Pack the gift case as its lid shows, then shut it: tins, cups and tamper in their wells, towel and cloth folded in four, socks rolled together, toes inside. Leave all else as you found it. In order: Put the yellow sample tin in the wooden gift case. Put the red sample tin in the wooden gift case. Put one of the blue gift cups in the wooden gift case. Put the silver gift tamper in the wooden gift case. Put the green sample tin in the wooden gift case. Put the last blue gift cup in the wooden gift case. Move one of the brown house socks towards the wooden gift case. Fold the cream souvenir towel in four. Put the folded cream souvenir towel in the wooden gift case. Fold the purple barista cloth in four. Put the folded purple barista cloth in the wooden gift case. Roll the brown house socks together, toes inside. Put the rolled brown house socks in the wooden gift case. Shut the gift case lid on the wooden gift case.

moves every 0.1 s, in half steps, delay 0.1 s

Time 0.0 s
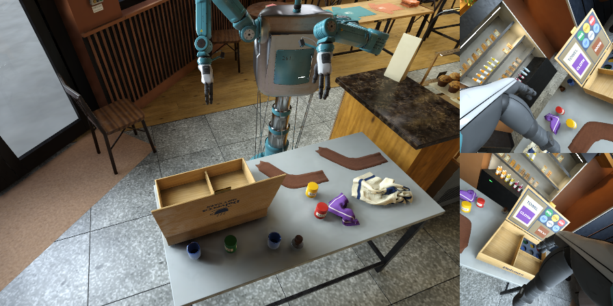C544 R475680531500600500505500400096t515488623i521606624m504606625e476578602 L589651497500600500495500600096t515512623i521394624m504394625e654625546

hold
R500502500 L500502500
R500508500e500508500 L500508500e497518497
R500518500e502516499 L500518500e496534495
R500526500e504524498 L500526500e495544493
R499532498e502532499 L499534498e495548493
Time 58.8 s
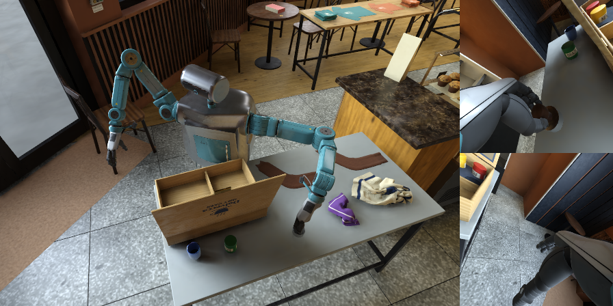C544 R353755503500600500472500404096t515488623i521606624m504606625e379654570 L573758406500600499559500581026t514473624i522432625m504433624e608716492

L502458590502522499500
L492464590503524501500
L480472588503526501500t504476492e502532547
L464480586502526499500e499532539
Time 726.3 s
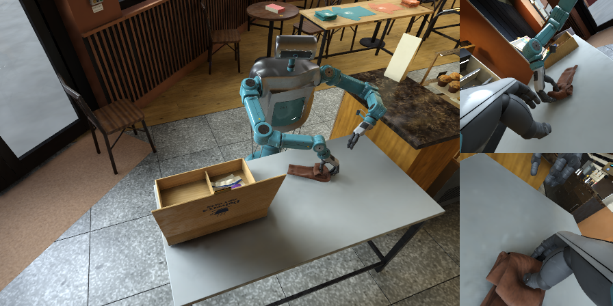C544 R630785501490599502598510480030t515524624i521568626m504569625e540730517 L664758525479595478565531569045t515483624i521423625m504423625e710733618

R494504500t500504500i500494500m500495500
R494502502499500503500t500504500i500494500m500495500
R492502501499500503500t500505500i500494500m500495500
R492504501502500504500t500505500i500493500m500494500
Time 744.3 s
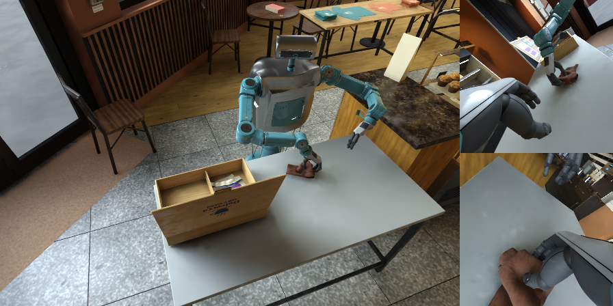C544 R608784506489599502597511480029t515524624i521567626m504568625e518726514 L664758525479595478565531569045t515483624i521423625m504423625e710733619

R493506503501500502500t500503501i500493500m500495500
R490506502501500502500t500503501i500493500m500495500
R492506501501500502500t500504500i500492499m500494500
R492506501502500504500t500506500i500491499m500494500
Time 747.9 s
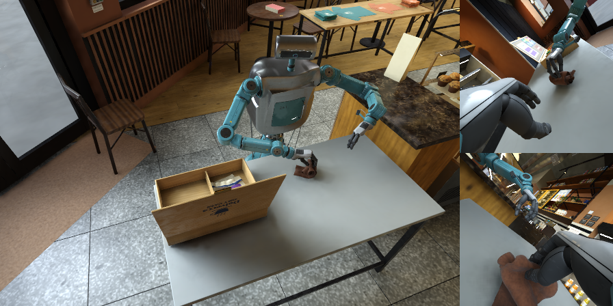C544 R610775506560579488577439484006t515530625i524549625m503552626e493742528 L664758525479595478565531569045t515483624i521423625m504423625e710733619

R501496497495500478500
R499496498497500482500
R499498498497500488500
hold
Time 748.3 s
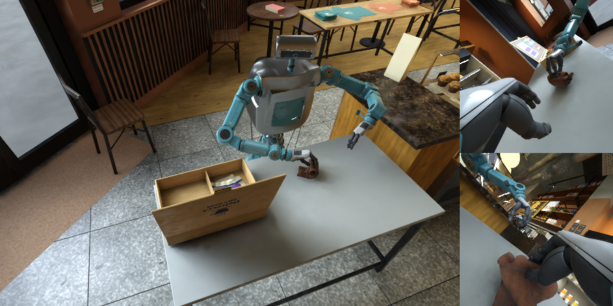C544 R611774505570570485568428486006t515530625i524549625m503552626e492746532 L664758525479595478565531569045t515483624i521423625m504423625e710733619

hold
hold
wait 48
R488500503
R476500504
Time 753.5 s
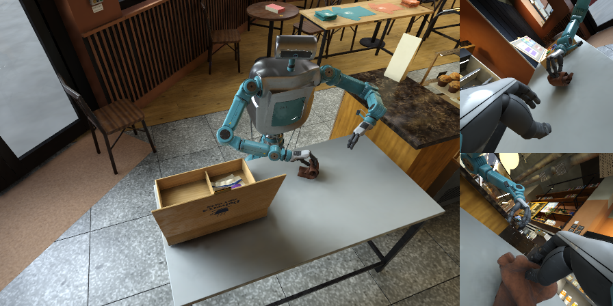C544 R611773505572568485567427487005t515530625i524549625m503552626e492747532 L664758525479595478565531569045t515483624i521423625m504423625e710733619

R467502505501500502500
R466504506502498504500
R465506504502498504500
R465508504502500504500
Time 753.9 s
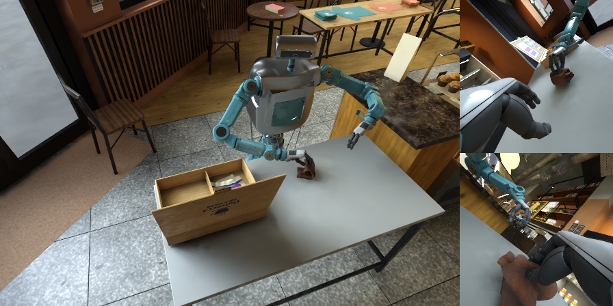C544 R603774506570569486568428487005t515530625i524549625m503552626e486743533 L664758525479595478565531569045t515483624i521423625m504423625e710733619

R465512504500500506500
R467512505502500510500
R474510504503500512500
R478514505503500514500
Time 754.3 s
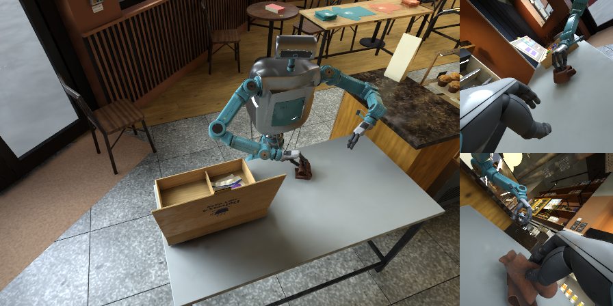C544 R596776507566573486572432485005t515530625i524549625m503552626e481738534 L664758525479595478565531569045t515483624i521423625m504423625e710733619

R482512503503500518500
R486512503505500522500
R492512501505500524500
R494512500506500526500
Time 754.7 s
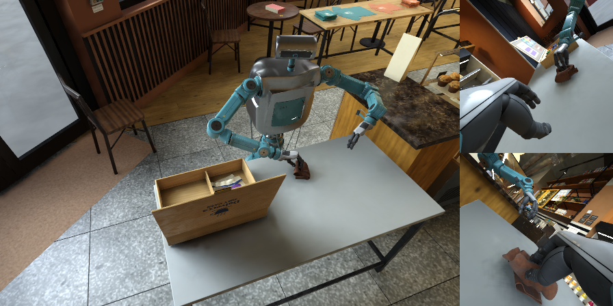C544 R592780508556582488581443484005t515530625i524549625m503551626e479733533 L664758525479595478565531569045t515483624i521423625m504423625e710733619

R498510501506500530500
R500508500506500530500
R501504502504498520500
hold
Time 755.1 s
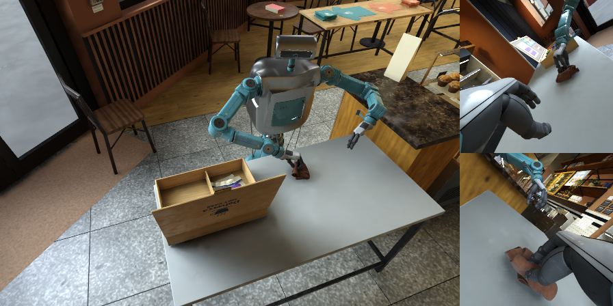C544 R591782508540591492589459481005t515529625i524549625m503551626e483726527 L664758525479595478565531569045t515483624i521423625m504423625e710733619

hold
hold
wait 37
R496502500502500504500t502522493i496488495m501494497
R494504500501500508500t501511496i497501499m501505499
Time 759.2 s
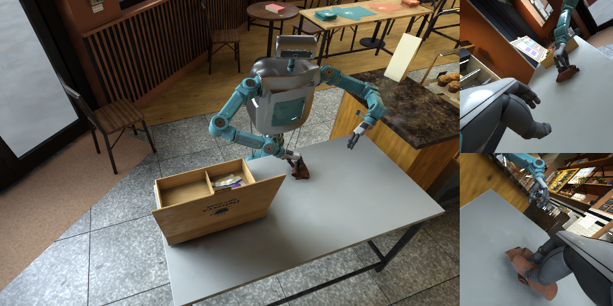C544 R591782508537593493591462482005t515529625i524549625m503551626e484724526 L664758525479595478565531569045t515483624i521423625m504423625e710733619

R492504501502500514500t501496499i498517501m501514500
R494504502503500518500t501490499i498523501m501518500
R494504500504500520500t501488500i498524499m500519500
R494504500505500522500i497520496m500516499e521474483
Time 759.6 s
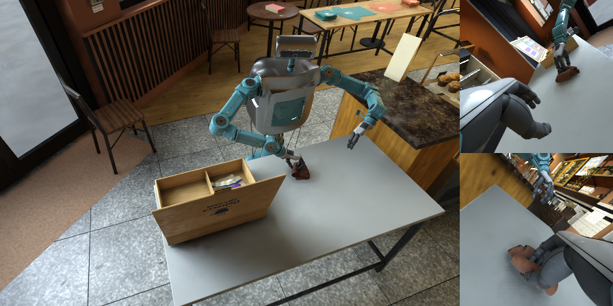C544 R589783508527596494594473481027t515524624i522565626m504566625e485721525 L664758525479595478565531569045t515483624i521423625m504423625e710733618

R496502500505500524500t500497500i497513496m500512499
R496502502505500524500i498508497
R496500502505500522500t500501500i500503499
R498496501505500522500i501500501m500501500
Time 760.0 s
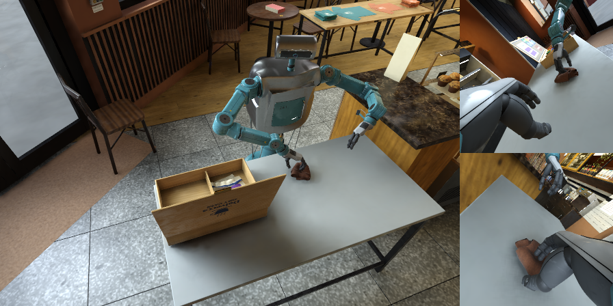C544 R587783509510599498598490481047t515519624i519582622m504580624e490716521 L664758525479595478565531569045t515483624i521423625m504423625e710733619

R498496501505500522500i501497502m500499501
R498496501504500520500i501496502m500497501
R496492502502500516500i501495502m500496501
R496486502503500512500i501495501m500495501
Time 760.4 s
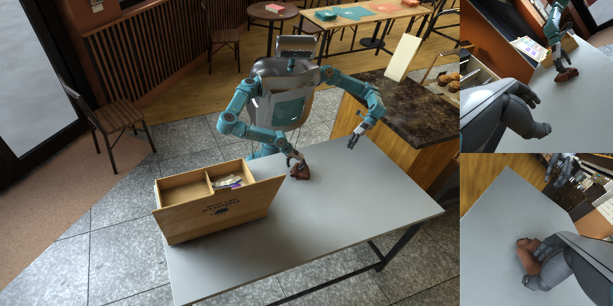C544 R586782509495600501598505481045t515519624i520579624m504579625e495713518 L664758525479595478565531569045t515483624i521423625m504423625e710733619

R498480501501500508500i501495501
R499476498m500497500
R502474499501500502500i500498500
R502472499
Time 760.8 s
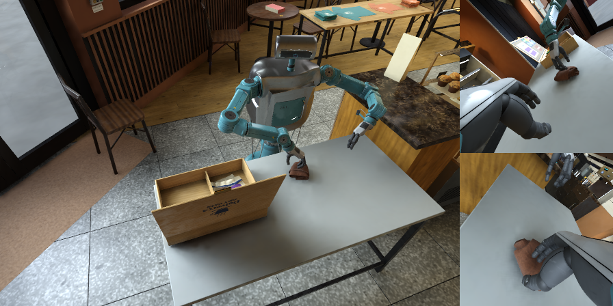C544 R585778509490600502598510481040t515519624i521574626m504575626e497709517 L664758525479595478565531569045t515483624i521423625m504423625e710733618

R504470498
R504470498i500501500
R506470500e504480498
R508474499e506480498
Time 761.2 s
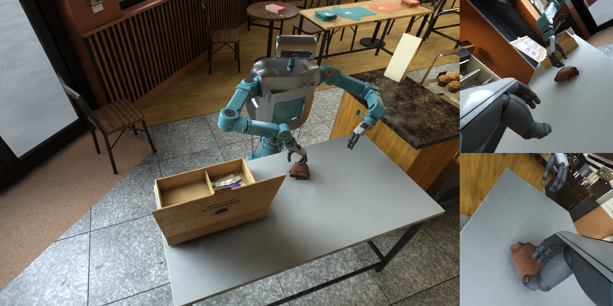C544 R586772509490599502598510481039t515520624i521574625m504574625e497707517 L664758525479595478565531569045t515483624i521423625m504423625e710733619

R506486500
hold
hold
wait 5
R506500498499504498500t500495500i500505500m500505500
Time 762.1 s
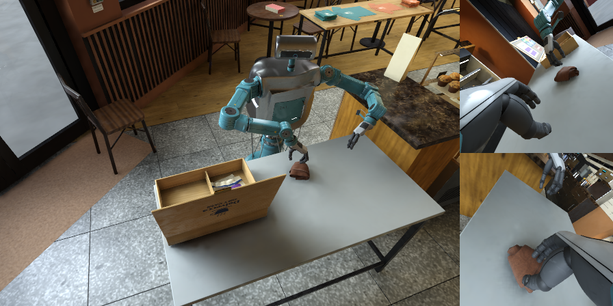C544 R587769509490599502598510481040t515520624i521574625m504574625e498704517 L664758525479595478565531569045t515483624i521423625m504423625e710733618

R511500495498506496500t500489500i500511500m500511500
R515500494498506496500t500484500i500515500m500515500
R515502494500508496500t500482500i500517500m500517500
R516502496500508494500t500482500i500517500m500517500
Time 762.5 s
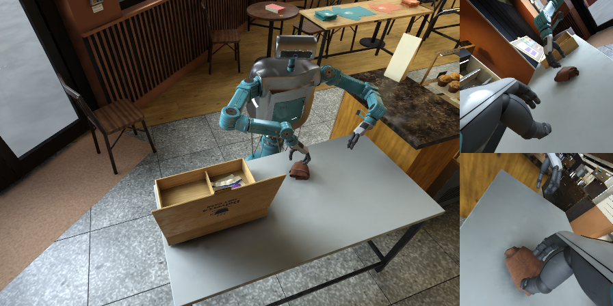C544 R589769508492600502597508477059t515510624i521585625m504584626e499704516 L664758525479595478565531569045t515483624i521423625m504423625e710733618

R516504496498508494500t500485499i500514499m500515500
R516506496498508494500
R515506494498508494500
R513508495498506496500
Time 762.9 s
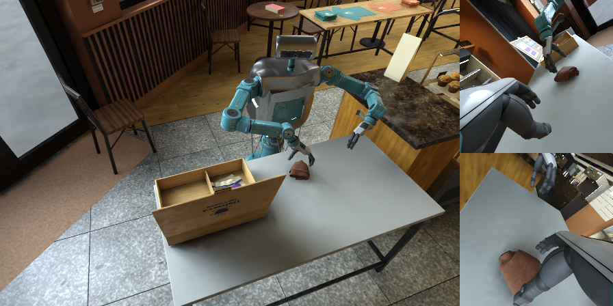C544 R592769507495600501596505472096t515491624i521603625m504602626e500706516 L664758525479595478565531569045t515483624i521423625m504423625e710733618

R511510495498506496500
R509510496
R507510497499504498500
R506514500499504498500
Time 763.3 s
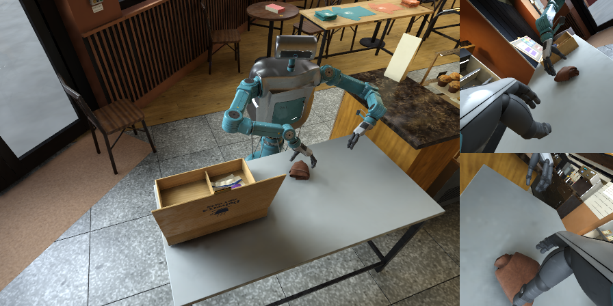C544 R595771506499600500595501467096t515489624i521604625m504605626e502708515 L664758525479595478565531569045t515483624i521423625m504423625e710733618

R504514498
R502514499499502498500
R502516499
R500520500
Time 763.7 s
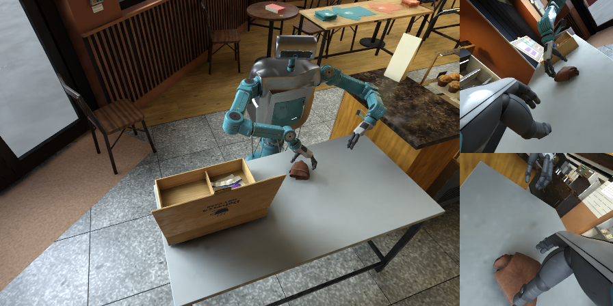C544 R596774506500600500594500465096t515489624i521604625m504605626e502710515 L664758525479595478565531569045t515483624i521423625m504423625e710733618

R500520500
R500522500
R500522500
R500522500
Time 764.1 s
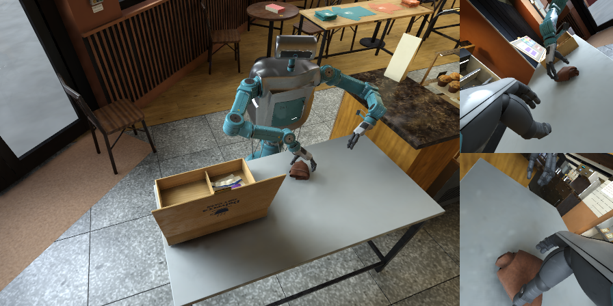C544 R596779506500600500594500465096t515489624i521604625m504605626e503713515 L664758525479595478565531569045t515483624i521423625m504423625e710733618

R500522500
R500522500
R500520500e504504500
R500516500
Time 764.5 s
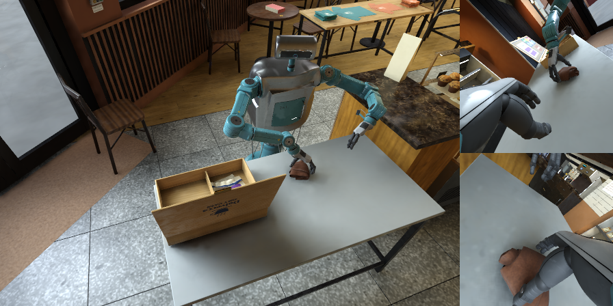C544 R596783506500600500594500465096t515489624i521604625m504605626e503716515 L664758525479595478565531569045t515483624i521423625m504423625e710733618

R500512500
hold
R500502500
hold
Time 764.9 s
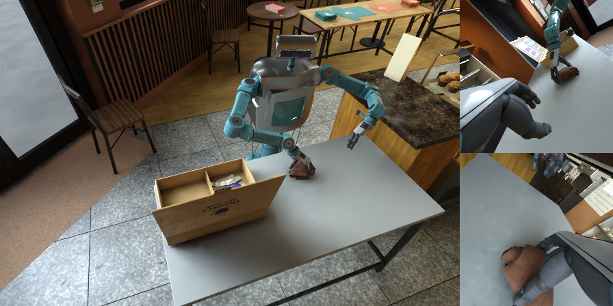C544 R596786506500600500594500465096t515489624i521604625m504605626e504716515 L664758525479595478565531569045t515483624i521423625m504423625e710733619

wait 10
Rt500503501i500498501
Rt500509501i500491501m500494500
Rt500514501i500486501m500489500
Ri500489500m500489500
Rt500509499i500491499m500489499
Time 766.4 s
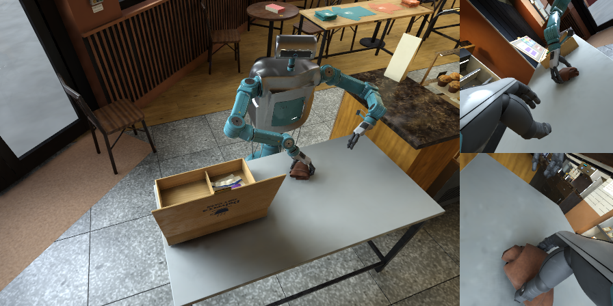C544 R596786506500600500594500465084t515498625i521595626m504599626e504716515 L664758525479595478565531569045t515483624i521423625m504423625e710733619

Rt500510500i500490500m500489500
Rt500512500i500489500m500488500
Rt500512500i500488500m500488500
Rt500510500i500490500m500488500
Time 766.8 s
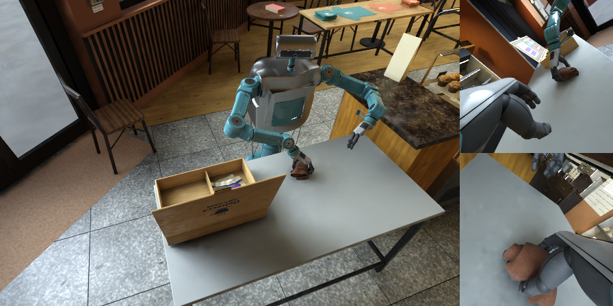C544 R596786506500600500594500465058t515510625i521582626m504585625e504716515 L664758525479595478565531569045t515483624i521423625m504423625e710733619

Rt500508500i500494500m500495500
Rt500503500m500495500
Rt500503500
Rt500502499i500496499
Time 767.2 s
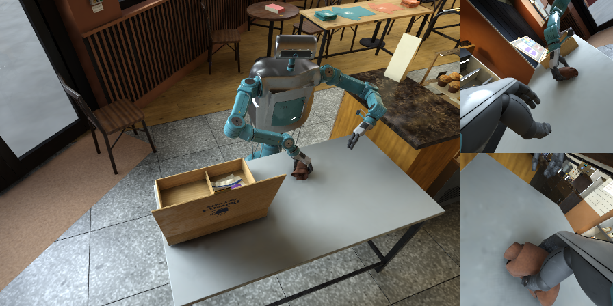C544 R596786506500600500594500465041t515518625i521573626m504575626e504716515 L664758525479595478565531569045t515483624i521423625m504423625e710733619

Rt500507499i500493499m500497499
Rt501511498i500491498m500496499
Rm500496499
Rt500507499
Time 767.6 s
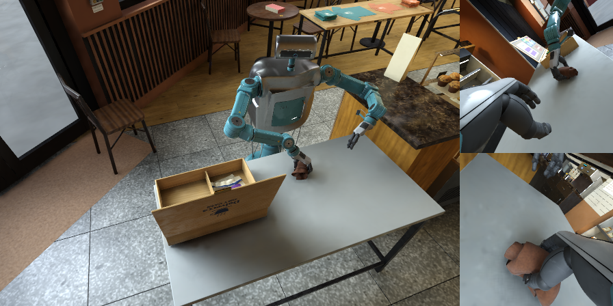C544 R596786506500600500594500465030t516524624i521567624m504571625e504716515 L664758525479595478565531569045t515483624i521423625m504423625e710733619

Rt500502500i500498500
Rt499500500i500499501m500499500
Rt500499500
hold
Ri500499500
Rt499500500
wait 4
Rt500500501i499500500
hold
hold
Rt500501500i500499500
Rt500502499m500498500
hold
hold
hold
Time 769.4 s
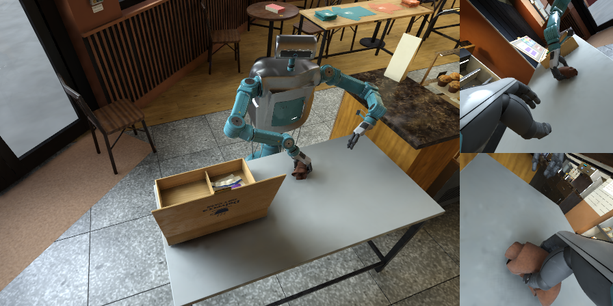C544 R596786506500600500594500465029t515523624i521566625m504569625e504716515 L664758525479595478565531569045t515483624i521423625m504423625e710733619

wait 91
R500490500e494514507 L500490500e496502500
R500474500e488524518 L500474500e489498500
R498458501e487520527 L499456503497500499500e485488500
R498450501e491512530 L499450503e482480499
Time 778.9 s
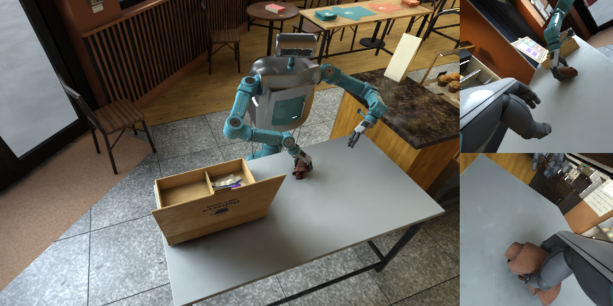C544 R597783506500600500594500465029t515523624i521566625m504569625e503719517 L664755525479595478565531569045t515483624i521423625m504423625e709733618

R500450500e495506530 L500450500e482476494
R500456500e501504528 L501456497e482476494
R500470500e503506529 L499470498e481480497
Re504520526 L499488498503500501500e484492498
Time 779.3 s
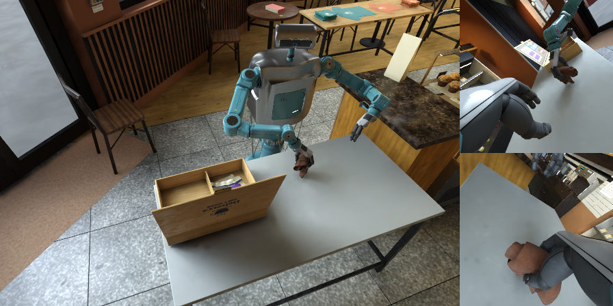C544 R596772506500600500594500465029t515523624i521566625m504568625e502720523 L664744525479595477566531569045t515483624i521423625m504423625e705728618

Le490502497
hold
hold
hold
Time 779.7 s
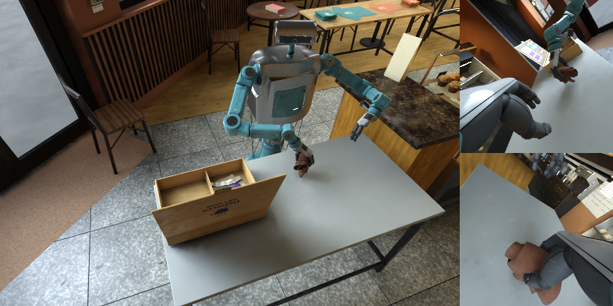C544 R596771506500600500594500465029t515523624i521566625m504568625e502723527 L664743525479595478565531569045t515483624i521423625m504423625e703727617

R500498500
L500500500
hold
hold
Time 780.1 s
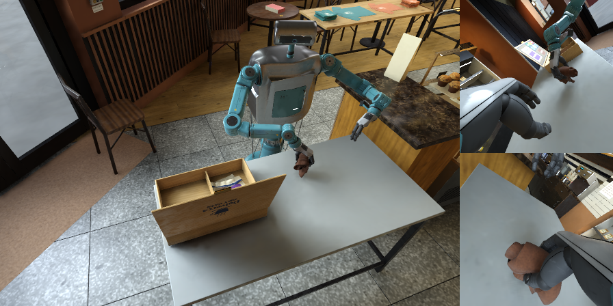C544 R596771506500600500594500465029t515523624i521566625m504568625e502723527 L664743525479595478565531569045t515483624i521423625m504423625e703727617

hold
hold
hold
hold
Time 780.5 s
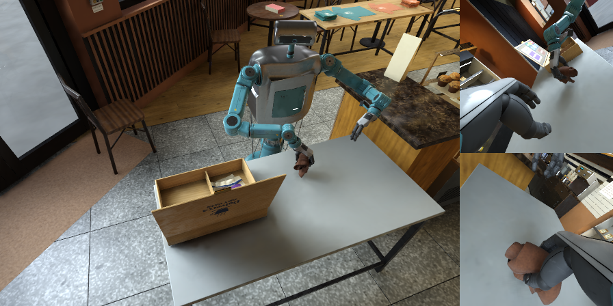C544 R596771506500600500594500465029t515523624i521566625m504568625e502723527 L664743525479595478565531569045t515483624i521423625m504423625e703727617

hold
hold
hold
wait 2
R500492500e502506506 L500492500
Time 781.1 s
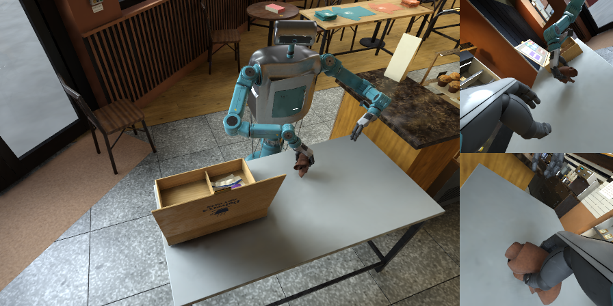C544 R596771506500600500594500465029t515523624i521566625m504568625e502723527 L664743525479595478565531569045t515483624i521423625m504423625e703727617

R500480500e503500512 L499478503e496486502
R500466500e504486516 L499464503e492474501
R500454500e504474516 L501454502497500499500e491464499
R498446501e504468516 L500448500e493460499
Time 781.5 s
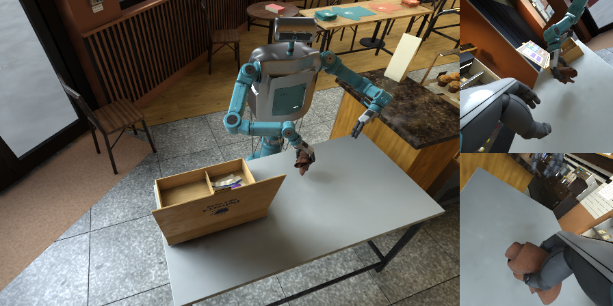C544 R596765505500600500594500465029t515523624i521566625m504568625e503722529 L664737525479595477565531569045t515483624i521423625m504423625e702724617

R501448502e503466514 L500450500e492460497
R500456500e505466513 L500456500e492460497
R500460500e503466512 L500460500e493460499
R500464500e503466512 L500464500e492462501
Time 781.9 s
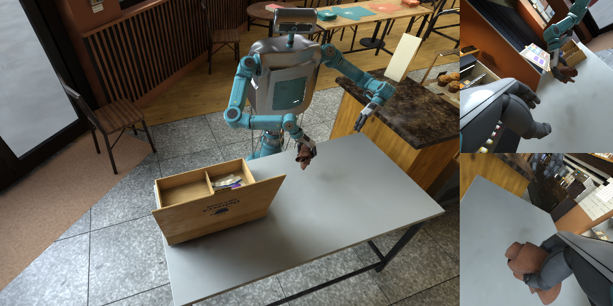C544 R596755506500600500594500465029t515523624i521566625m504568625e504715531 L664727525479595477566531569045t515483624i521423625m504423625e700716617

R500460500e505464511 L500460500e491462499
R500460500e505464511 L500460500e493460499
R500460500e505466511 L500462500e493460499
R500460500e505466511 L500460500e493460499
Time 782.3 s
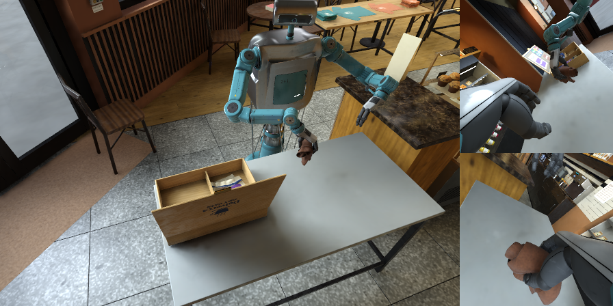C544 R596747506500600500594500465029t515523624i521566625m504568625e505707534 L664719525479595477565531569045t515483624i521423625m504423625e699707617

R500460500e505466511 L500460500e493460499
R500460500e505466511 L500462500e492462497
R500468500e505470513 L499468498503500501500e491466499
R500480500e506480515 L501478497e491472499
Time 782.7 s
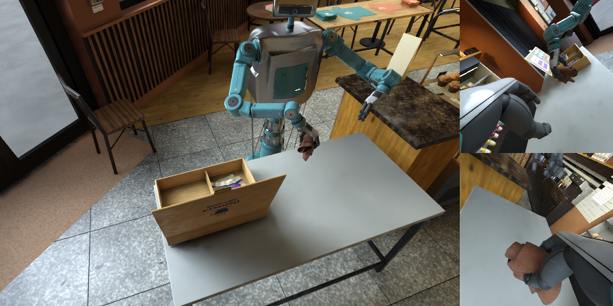C544 R596738506500600500594500465029t515523624i521566625m504568625e506699536 L664711525479595477566531569045t515483624i521423625m504423625e697699617

Re506494510 Le494488500
L500500500
hold
hold
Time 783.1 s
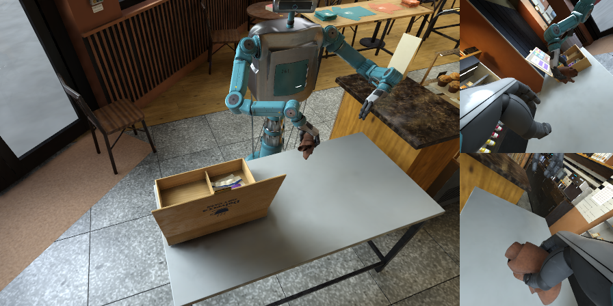C544 R596736506500600500594500465029t515523624i521566625m504568625e507697538 L664709525479595478565531569045t515483624i521423625m504423625e696695617

hold
hold
hold
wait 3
B501496500
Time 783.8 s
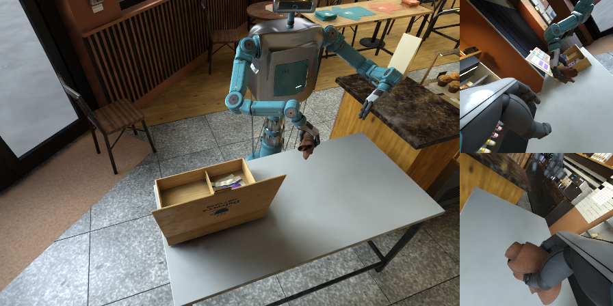C544 R596736506500600500594500465029t515523624i521566625m504568625e507697538 L664708525479595478565531569045t515483624i521423625m504423625e696695617

B501488500
B502478500
B503469500
B504461500
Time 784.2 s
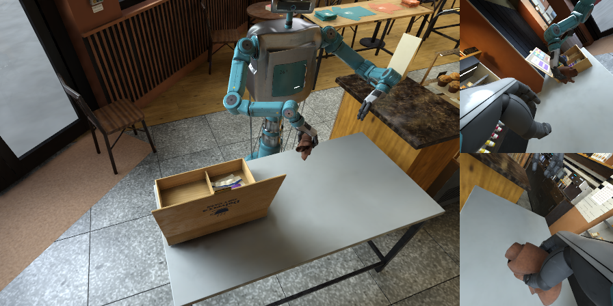C544 R592736504500600500594500465029t515523624i521566625m504568625e502697536 L660708523478595478565531569045t515483624i521423625m504423625e691695615

R499500498 B504454500
B505448500
B506443500
B506438500
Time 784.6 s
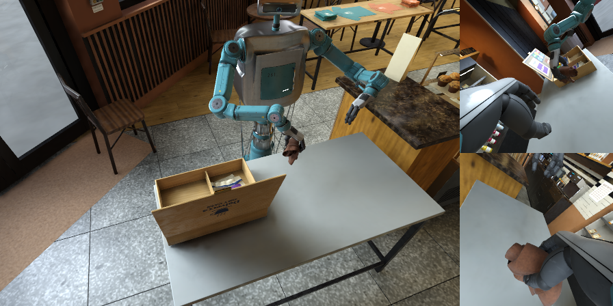C544 R574736496500600500594500465029t515523624i521566625m504568625e484697528 L642708515478595478565531569045t515483624i521423625m504423625e673695606

B506435500
B506433500
B506433500
B506433500
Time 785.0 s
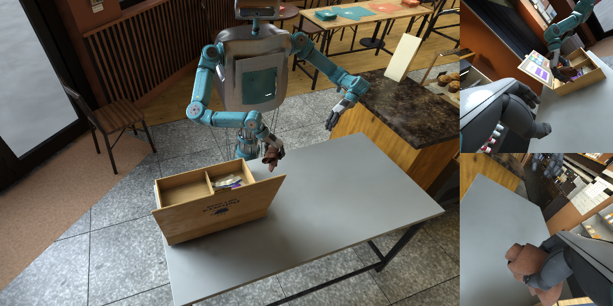C544 R547736484500600500594500465029t515523624i521566625m504568625e458697516 L615708503479595478565531569045t515483624i521423625m504423625e646695595

B506435500
B506438500
B506442500
B505447500
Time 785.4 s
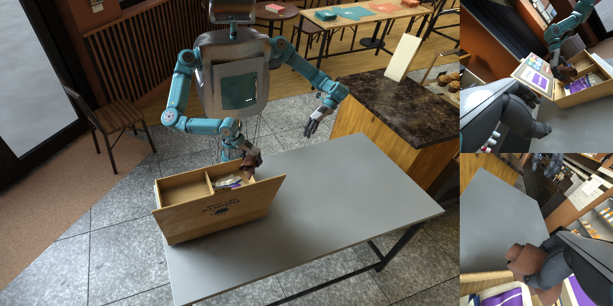C544 R520736472500600500594500465029t515523624i521566625m504568625e431697504 L588708491479595478565531569045t515483624i521423625m504423625e620695583

B505453500
B504460500
B503468500
B502477500
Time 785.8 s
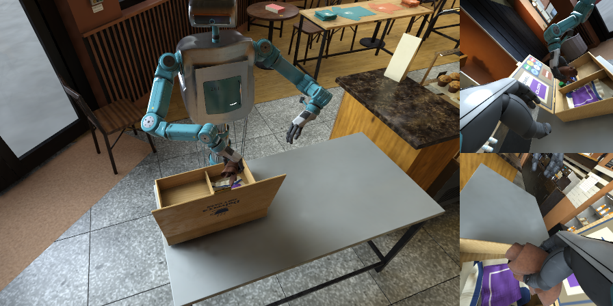C544 R500736463500600500594500465029t515523624i521566625m504568625e411697496 L568708482479595478565531569045t515483624i521423625m504423625e600695574

B501485500
hold
hold
hold
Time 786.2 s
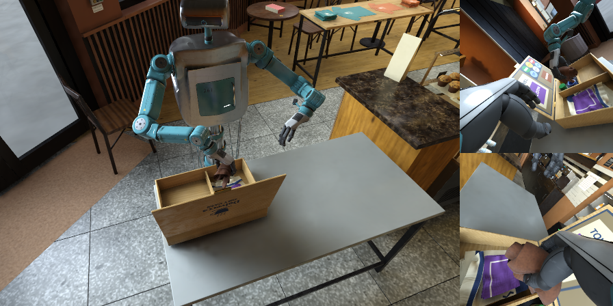C544 R494736460500600500594500465029t515523624i521566625m504568625e404697493 L561708480479595478565531569045t515483624i521423625m504423625e593695571

hold
hold
hold
hold
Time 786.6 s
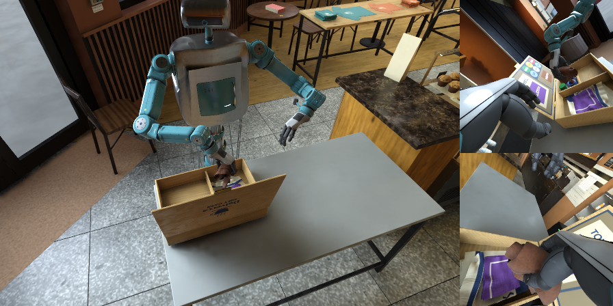C544 R494736460500600500594500465029t515523624i521566625m504568625e405697493 L562708480479595478565531569045t515483624i521423625m504423625e594695571

hold
hold
R492502501500504500500
R480504504500510500500
